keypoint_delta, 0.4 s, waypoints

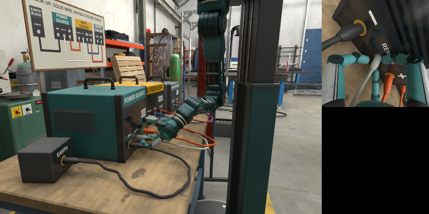R -81 297 771, -89 40 21, 0 -46 89, 33, tips 0 -25 136, 21 12 136, -22 13 136. Base. Camera 344, 0 22 98, 100 1 0

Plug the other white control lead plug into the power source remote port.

R520472491500502495499497502t500499500i502501500m499501500 B500500500
